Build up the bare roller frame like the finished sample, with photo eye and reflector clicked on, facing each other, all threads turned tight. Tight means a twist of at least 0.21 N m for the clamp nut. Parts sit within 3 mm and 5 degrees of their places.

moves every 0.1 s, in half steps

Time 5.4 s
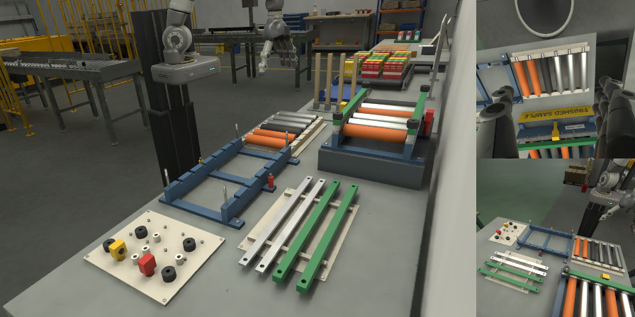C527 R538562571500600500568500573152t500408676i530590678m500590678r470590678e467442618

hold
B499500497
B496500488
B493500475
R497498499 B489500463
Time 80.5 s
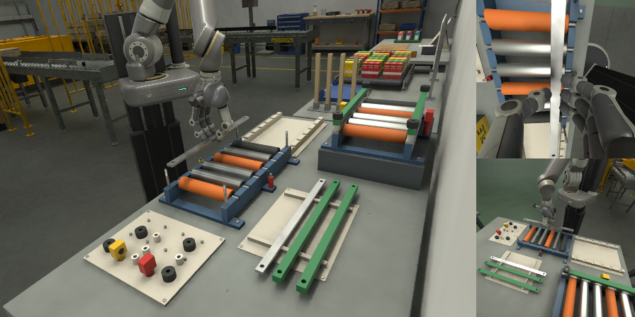C527 R475594479493600504417492555014t500480675i530517678m500518678r470519678e465451538

R475520533
R490514516
hold
hold
hold
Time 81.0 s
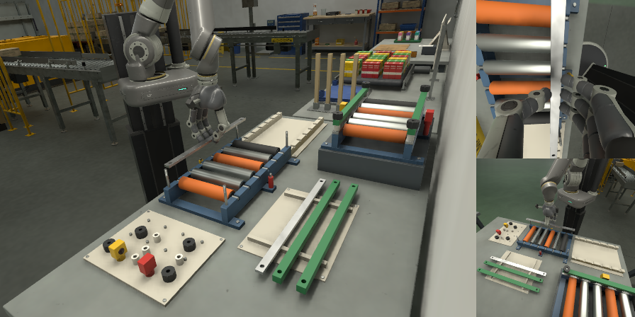C527 R473596482493600504417492555014t500480675i530517678m500518678r470519678e464450539

R486506509
R472514517
R471516515
R482516510
R493518504
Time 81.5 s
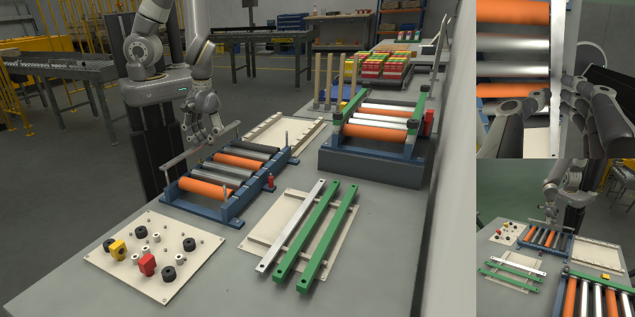C527 R468601485493600504417492555014t500480675i530517678m500518678r470519678e464450538

R498516501
hold
R500500500502500499500
hold
hold
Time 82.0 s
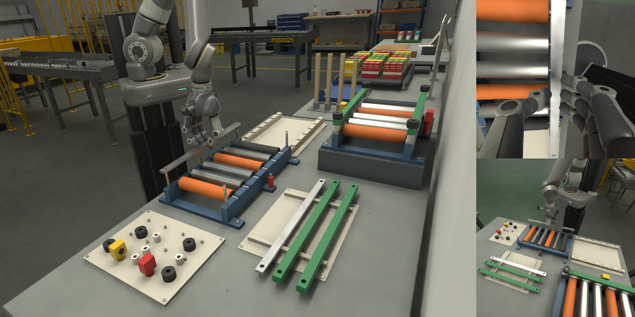C527 R468602485493600505417491555014t500480675i530517678m500518678r470519678e465451536

R500512500
R500522500
R500522500
R500516500
R498508501
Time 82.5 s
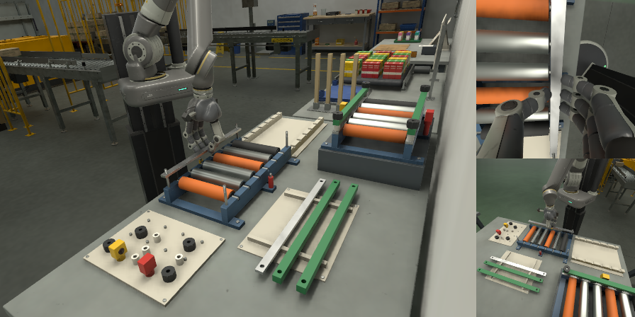C527 R468607485493600505417491555014t500480675i530517678m500518678r470519678e469454533

R500502500
hold
hold
R498496501
R497492499
R497494499501500497500
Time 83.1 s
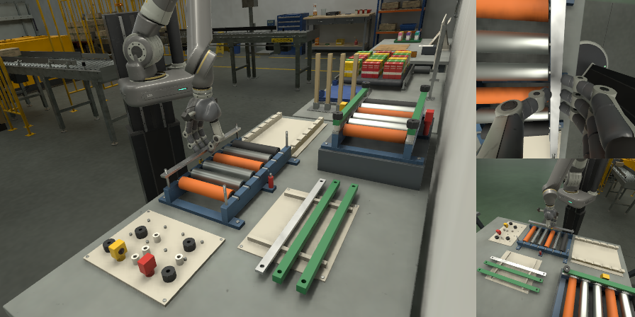C527 R468606485493600505417491555014t500480675i530517678m500518678r470519678e468453534

R498500501
R497502499502500499500
R497500499
R502500499
R507500502
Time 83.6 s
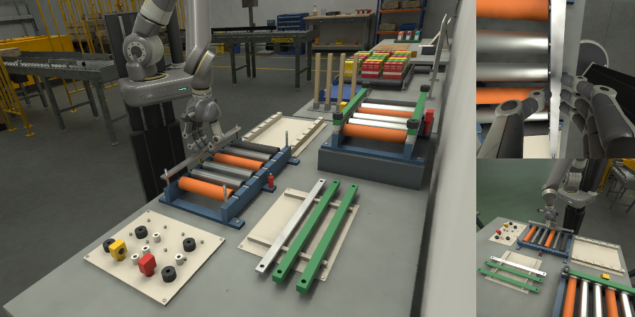C527 R468607485494600506417491555014t500480675i530517678m500518678r470519678e468453532

R504502501502500499500
R498502501
hold
hold
R500498500
hold
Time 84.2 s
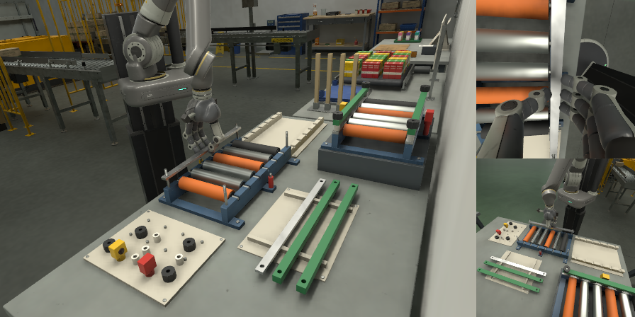C527 R468607485494600507417491555014t500481675i530517678m500518678r470519678e468454532

R499502498
R500514500
R500526500
R500530500
R498528501
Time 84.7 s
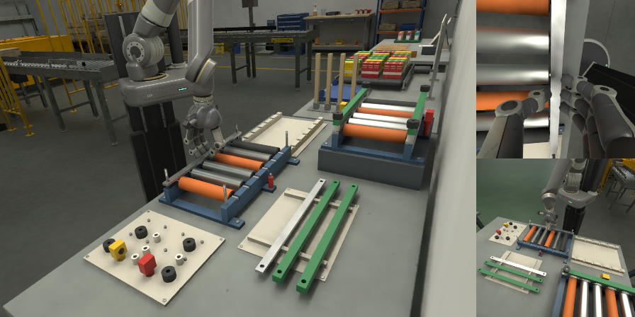C527 R468613485494600507417491555014t500481675i530517678m500518678r470519678e472457528

R498522501
R500514500
R500506500
hold
hold
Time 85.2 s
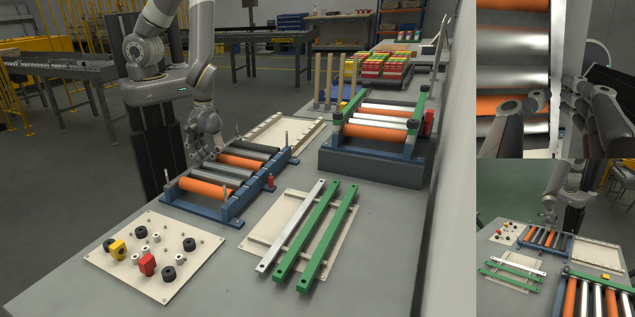C527 R468616485494600506417491555014t500481675i530517678m500518678r470519678e473459526

hold
R500500500t500511496i500494498m500494498r500493498
Rt500499500i500499500m500499500r500499500
Rt500498500i500501500m500502500r500502500
Rt500497500i500503500m500503500r500503500
Rt500497500i500504500m500504500r500504500
Rt500496500i500504500m500504500r500504500
hold
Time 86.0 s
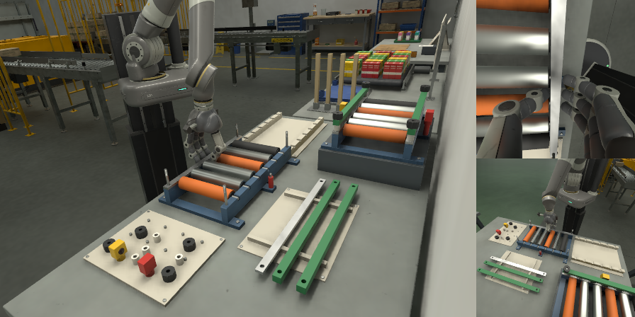C527 R468616485494600507417491555022t500476675i530522678m500522678r470523678e473459526

Rt500497500
Rt500497500
Rm500502500
R500488500
R500470500
R508460491t500501500i500502500
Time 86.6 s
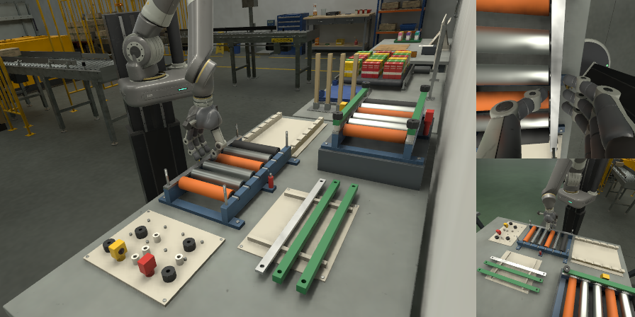C527 R468612485494600507417491555027t500473675i530523678m500524678r470524678e472457528

R523466474500498500500t500501500
R541478451501484497500
R557488434501460497500
R560494431501440496500
R556498438502428493500t500499501
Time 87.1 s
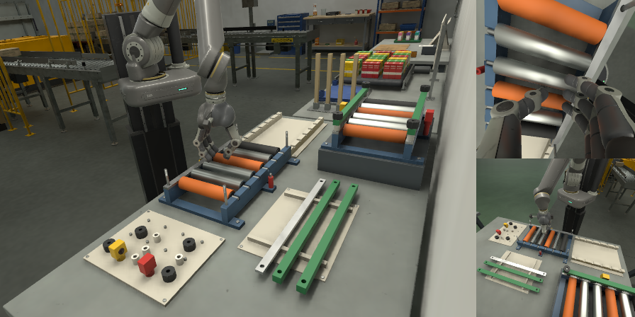C527 R481607470495600506403493523027t500474675i530525678m500524678r470524678e472458525

R548500445501422491500
R544500446500420492500
R545500448498422492500
R545500450498422492500
R545498448498420492500
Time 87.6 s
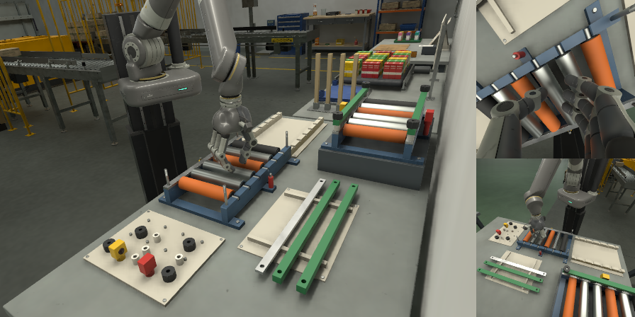C527 R493607455498600503414499449028t500473676i530525678m500524678r470524678e471462513

R545498448498420492500
R545500448498422494500
R543500451496422495500
R545500450496420495500
R543500449496420495500
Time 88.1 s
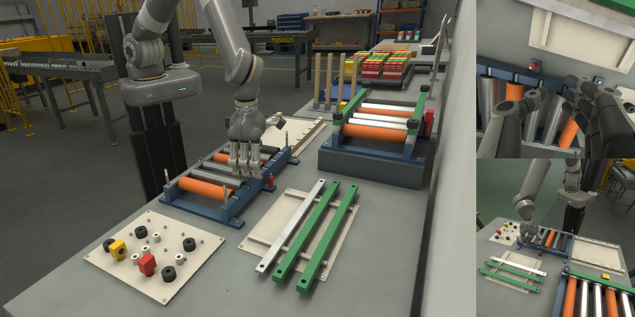C527 R506607441501600500473500404028t500473676i530525678m500524678r470524678e468467501

R545500448494422495500
R545500448494422495500
R545500450494422495500
R543504449493422498500
R544508446491420499500
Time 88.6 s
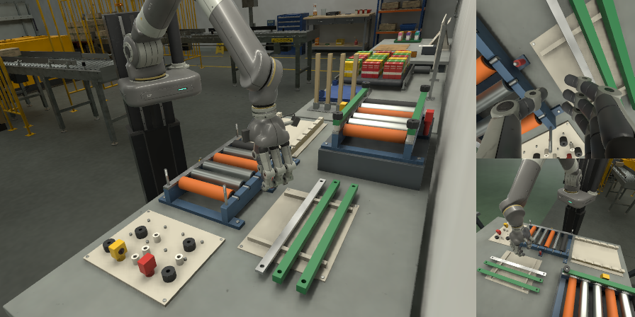C527 R518608427504600497547495412028t500473676i530525678m500524678r470524678e466475489

R550512445493420498500
R551522442493430498500
R552536438493446498500
R545542450495466497500
R526542471497486499500
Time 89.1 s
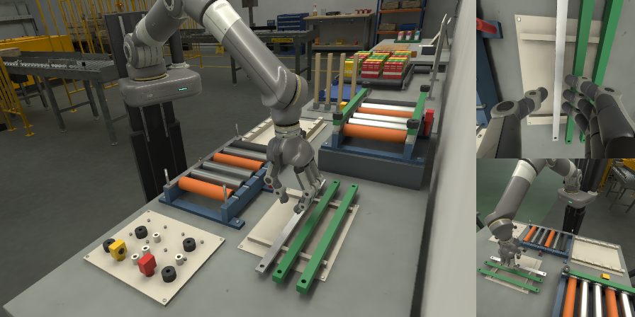C527 R531616412507600496584492447028t500473676i530525678m500524678r470524678e469493477

R510532491
R502514499
hold
hold
R500500500
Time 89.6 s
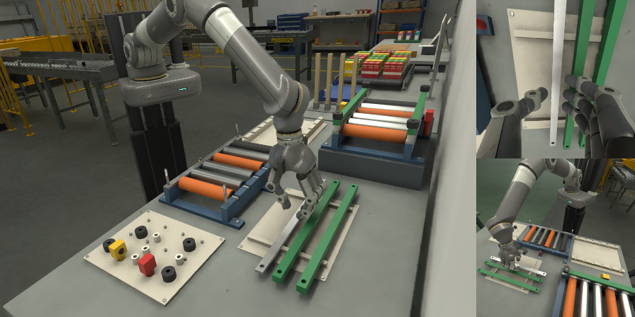C527 R531619411507600495584491447028t500473676i530525678m500524678r470524678e470497476

R500508500
R500520500
R498528501
R496528501
R494520502
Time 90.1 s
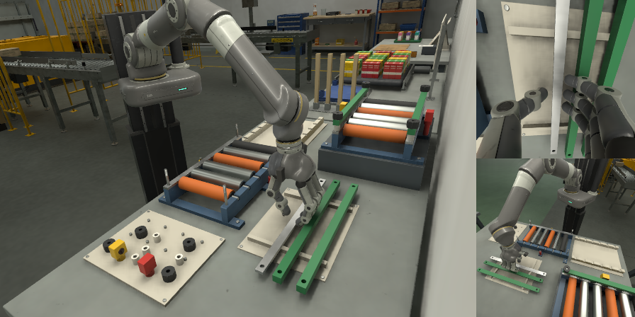C527 R531625411507600495584491446028t500473676i530524678m500524678r470524678e470500475

R493512504
R493510504
R491510505m500500501
R493506504
hold
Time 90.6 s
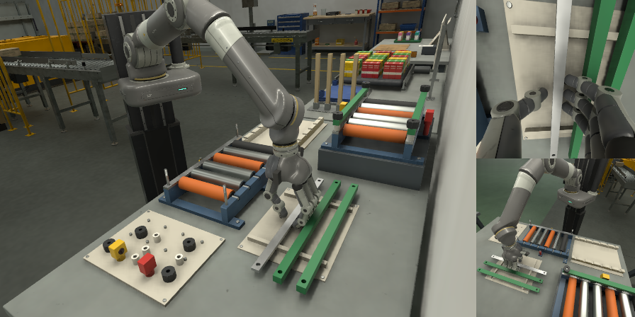C527 R529627413508600495584491446028t500473676i530525678m500525678r470525678e470500475

hold
hold
Rt500506500i500495500m500494500r500494500
hold
Rt500506500i500495500m500494500
Rt500506500i500494500m500493500r500494500
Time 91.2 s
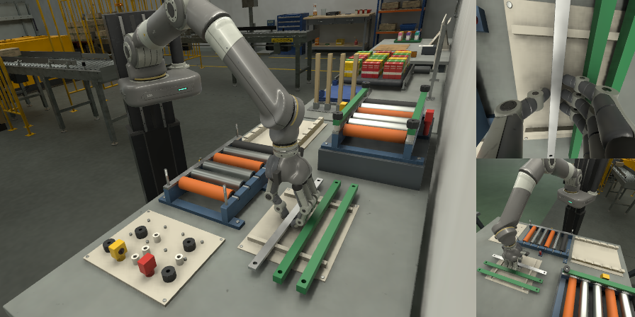C527 R529627412508600495584491446018t500478676i530520678m500520679r470519679e470500475

Rt500506500i500495500m500498500r500495500
Rt500505498i500498499m500497499r500497499
Rt500513494i500494497m500493496r500494497
Rt500519491i500491496m500489495r500491495
R500490500t500516493i500492497m500491497r500492497
R500472500t500518493i500490497m500489497r500490497
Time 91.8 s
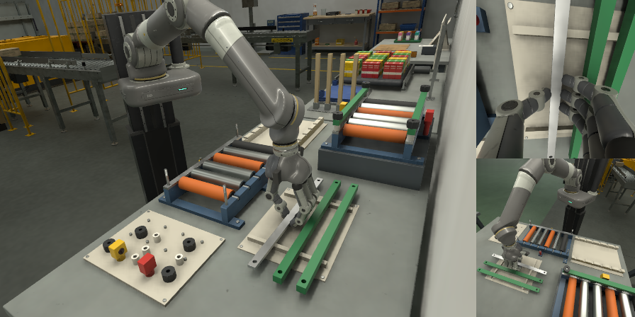C527 R529627413507600495584491446014t500480676i530519678m500518678r470518678e470500475

R498458507t500520491i500489496m500488496r500489496
R493450523
R488446543
R482446562
R477450574500500500500
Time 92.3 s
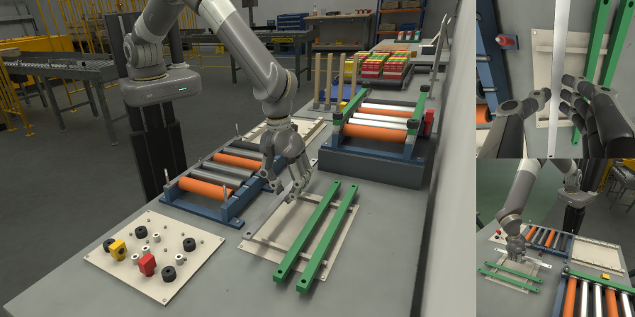C527 R526612423508600495584490447014t500480676i530519678m500518678r470518678e467485481

R474452579
R475454581
R476456583
R477460581500500500500
R477462574
